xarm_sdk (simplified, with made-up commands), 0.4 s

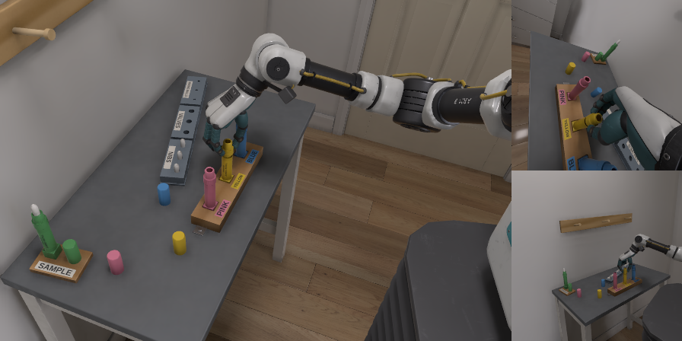R 479 -419 125, -1 -1 -100, 83 56 -1, 19, tips 15 29 124, 23 64 125, 6 62 125, -9 40 59, -21 39 54. Base. Camera 377 353 833, 3 -71 -71, -99 -10 5
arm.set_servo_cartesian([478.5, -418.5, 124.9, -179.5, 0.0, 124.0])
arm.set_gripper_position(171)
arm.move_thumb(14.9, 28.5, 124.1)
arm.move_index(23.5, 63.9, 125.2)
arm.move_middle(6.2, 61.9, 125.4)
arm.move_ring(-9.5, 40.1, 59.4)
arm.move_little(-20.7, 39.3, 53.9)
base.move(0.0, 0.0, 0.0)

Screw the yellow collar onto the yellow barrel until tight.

arm.set_servo_cartesian([477.3, -417.5, 124.2, -179.8, 0.1, 79.9])
arm.set_gripper_position(40)
arm.move_thumb(16.1, 38.4, 121.4)
arm.move_index(22.5, 58.9, 124.1)
arm.move_middle(5.8, 55.3, 122.7)
arm.move_ring(-10.0, 41.5, 56.7)
arm.move_little(-20.5, 39.4, 52.3)
base.move(-0.1, -0.1, 0.0)
